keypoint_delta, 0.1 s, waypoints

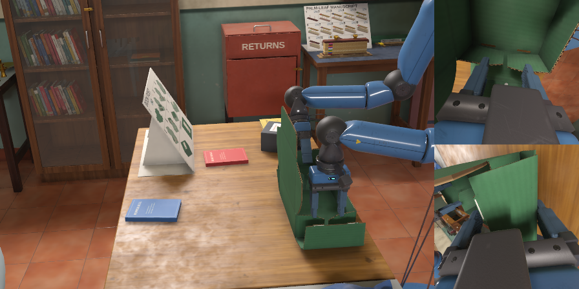R 241 701 1401, 4 74 -67, -4 67 74, 94. L 259 705 1135, 0 100 0, 100 0 4, 60. Base. Camera 788, -2 41 91, 100 4 0

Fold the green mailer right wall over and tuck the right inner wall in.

R499491488501480493501493481 L500507500501500503502500500 B500500500
